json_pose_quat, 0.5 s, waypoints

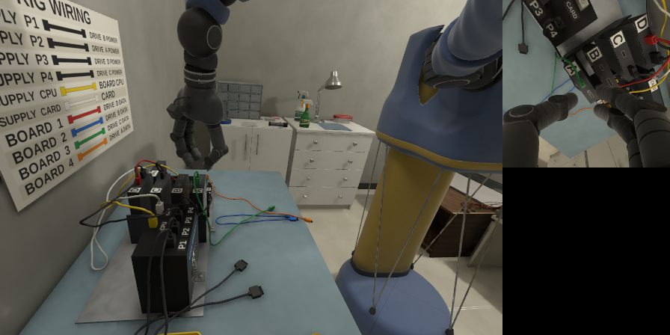R 276 -977 1020, -20 -5 -98, -54 -83 15, 24, tips 0 -24 177, 15 23 178, -15 23 178. Base. Camera 787 -901 1231, -91 9 -41, 7 100 7
{"arm": {"position": [0.276, -0.977, 1.020], "rotation": [0.052, 0.953, -0.286, -0.088], "gripper": 0.024, "thumb": [0.000, -0.024, 0.177], "index": [0.015, 0.023, 0.178], "middle": [-0.015, 0.023, 0.178]}, "base": [0.000, 0.000, 0.000]}

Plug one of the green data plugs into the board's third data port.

{"arm": {"position": [0.280, -0.976, 0.986], "rotation": [0.049, 0.951, -0.290, -0.093], "gripper": 0.020, "thumb": [0.000, -0.022, 0.176], "index": [0.015, 0.021, 0.179], "middle": [-0.015, 0.021, 0.178]}}
